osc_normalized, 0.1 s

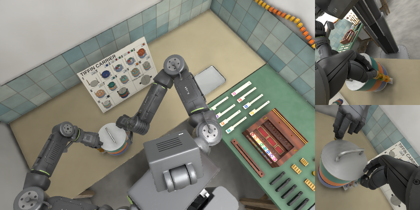R 390 -25 976, 2 0 -100, 97 26 2, 19, tips 13 23 104, 20 55 105, 5 53 104, -8 34 55, -18 33 50. L 422 134 975, 0 0 -100, 80 60 0, 9, tips 23 -28 104, 19 -51 104, 5 -48 103, -9 -36 48, -18 -35 43. Base. Camera 58 63 2026, 26 -26 -93, -71 -71 0

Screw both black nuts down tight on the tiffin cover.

[0.003, -0.003, 0.026, 0.000, 0.000, 0.000, -0.06, 0.000, 0.000, 0.000, 0.000, 0.000, 0.000, -0.003, 0.015, -0.003, 0.000, 0.000, 0.000, 0.000, 0.000, 0.000, 0.003, -0.001, 0.026, 0.000, 0.000, 0.000, 0.24, 0.000, 0.043, 0.003, 0.001, -0.029, 0.000, 0.003, -0.026, 0.000, 0.000, 0.007, 0.019, 0.000, 0.003, 0.009, -0.001, -0.001, -0.001]
